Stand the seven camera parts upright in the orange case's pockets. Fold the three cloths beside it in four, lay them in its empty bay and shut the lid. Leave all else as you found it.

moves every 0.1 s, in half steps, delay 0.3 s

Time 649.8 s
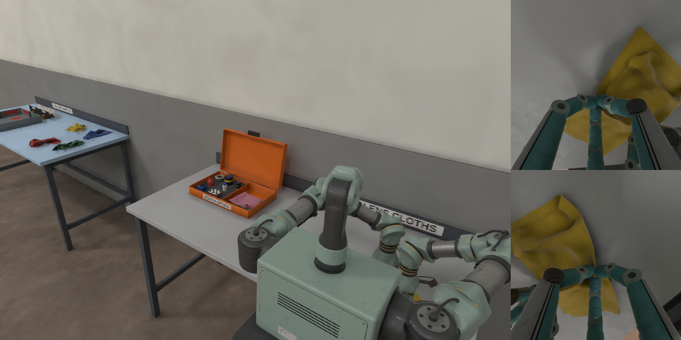C527 R627741465499600504431502427003t500489644i507502643m491504644e661643414 L621741492501600497597499475000t500510645i505497643m494496643e557651502

R498464499i486494492 L498464499
R498468499 L498466499
R497472498503500500500 L498472499498500499500
Rt500511495m517492490 L496480499
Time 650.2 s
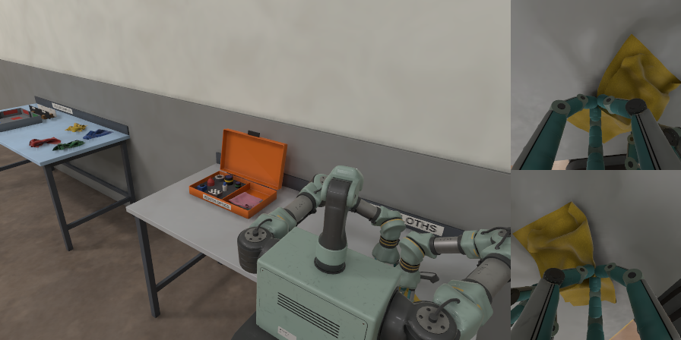C527 R627736465499600505431503427003t500489644i507503643m491504644e661641412 L621736492501600495597498475000t500510645i505497643m494496643e556649503

L496490499
R498494499t500511494
Rt500511494i486493491
hold
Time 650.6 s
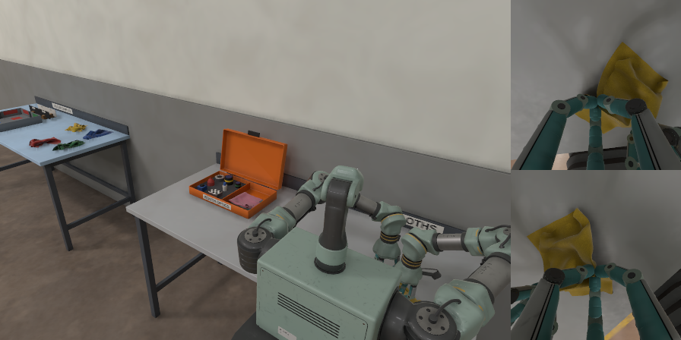C527 R627732465499600507431504427003t500489644i507503643m491504644e662638411 L621732492501600494597497475000t500510645i505497643m494496643e555646503

hold
R498488499 L497486498
R497476498502500501500 L497476498497500500500
R497460498 L498458499
R497446498 L497446500
R498438499503500500500 L497438500498500499500
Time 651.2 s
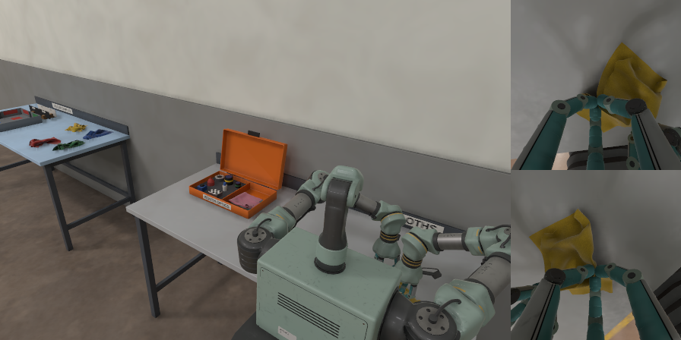C527 R627731465499600507431504427002t500489644i507503643m491504645e662637410 L621731492501600494597497475000t500510645i505497643m494496643e555646503

R498436499 L497436498
R497434500 L497434500498500499500
R498434503502500501500 L499434504497500500500
R500436510503498500500 L498436512497498500500
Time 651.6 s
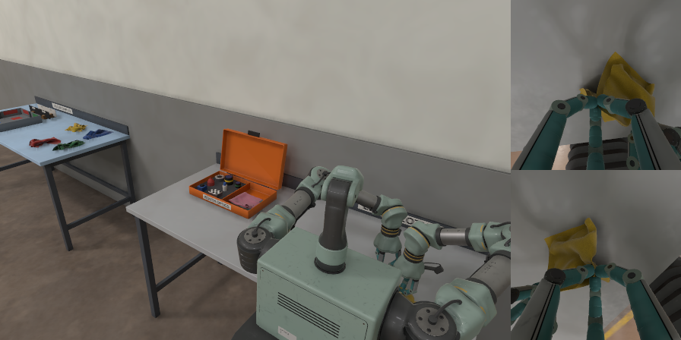C527 R627724465498600508431505427002t500489644i507503643m491504645e662632407 L621724492501600492597497475000t500510645i505497643m494496643e553640504

R503440518503496500500 L499440517498496499500
R508446529505488497500 L494444526499488494500
R514452540507478491500 L493450535503478490500
R521458557508468486500 L488454550506468487500
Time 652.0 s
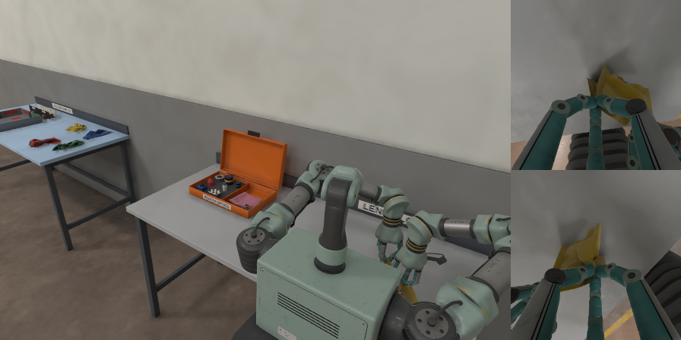C527 R627715466498600509431505427002t500489644i507503643m491504645e662628405 L621715492502600491597496476000t500510645i505497643m494496643e552636503

R525460574510462485500 L488456562510462485500
R528462587511458483500 L489460571511458483500
R530464593512456482500e465490547 L491462575511456483500
R529464595512456482500m517491489 L493464573511456483500
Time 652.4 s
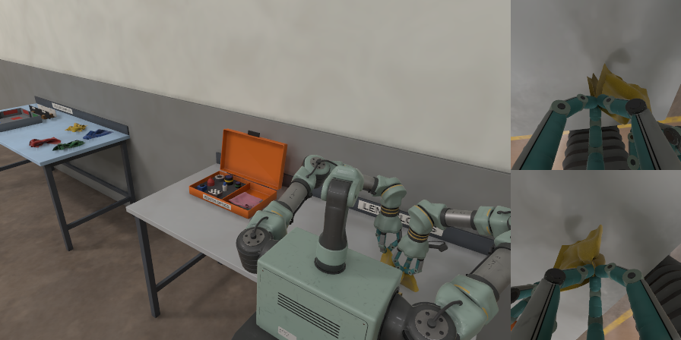C527 R630707473501599513441511420002t500490644i507503643m491504645e659623407 L621706499508599493599492487000t500510645i505497643m494496643e546631506

R529464598512456482500 L494464575512456482500
R529464598512456482500 L494464572512456482500
R528464597512456482500i485493491 L495466570512456482500
R526466590511460483500 L494470565510460485500
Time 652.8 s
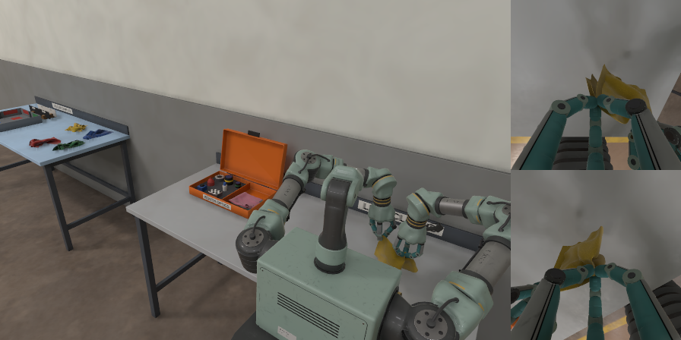C527 R635701488506598520462520410002t500490644i507503643m491504645e653621414 L620701511517599502598483510000t500510645i505497643m494496643e540628509

R522468579510464485500 L496474556508464486500
R517476559507472488500 L499478543507472488500
R512482540506480492500 L500482528505480491500
R505488522
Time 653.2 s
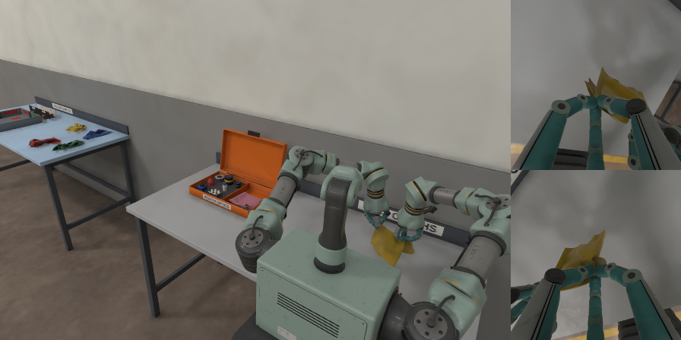C527 R639697501509596526484527405002t500490644i507503643m491504645e650622419 L620696521524596511592474528000t500510645i505497643m494496643e536627510

hold
L498496499
hold
hold
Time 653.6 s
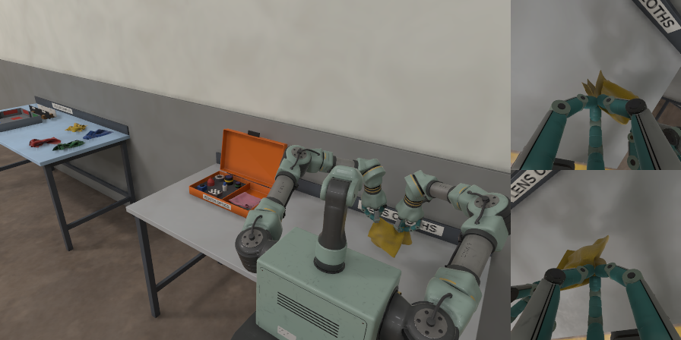C527 R641694510510595530498531405002t500490644i507503643m491504645e646624423 L620694527527595517586468539000t500510645i505497643m494496643e534626510

hold
hold
L500498497
R501498496 L501498496
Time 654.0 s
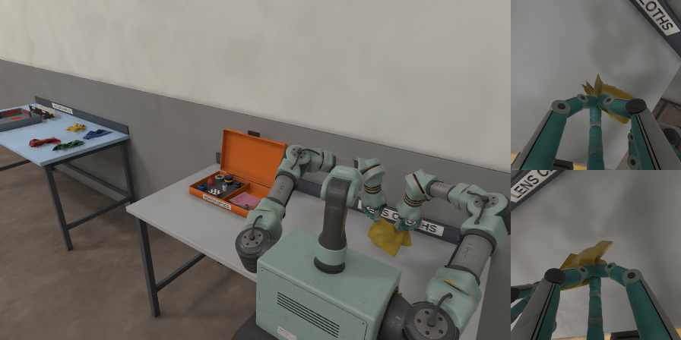C527 R641694511510595531498531405002t500490644i507503643m491504645e646624424 L620694527527595518586468539000t500510645i505497643m494496643e534626510

hold
hold
hold
R498498496
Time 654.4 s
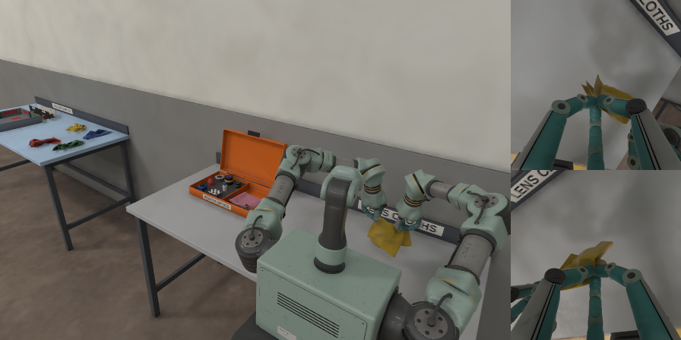C527 R641694511510595531498531405002t500490644i507503643m491504645e647624423 L620694527527595518586468539000t500510645i505497643m494496643e534626510

hold
hold
hold
hold
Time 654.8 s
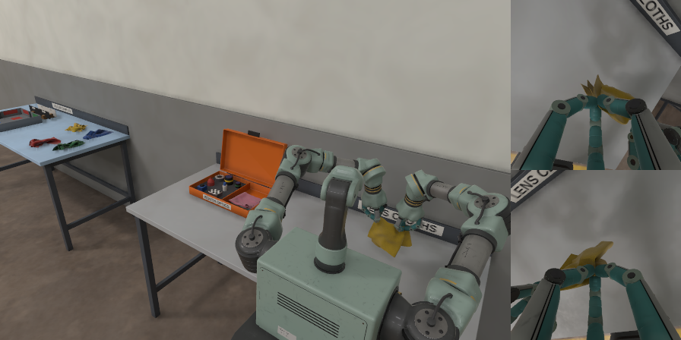C527 R642694510510595531498531405002t500490644i507503643m491504645e647624423 L620694527527595518586468539000t500510645i505497643m494496643e534626510

B500502500
B500506500
B500511500
B500517500
B500523500
B500529500
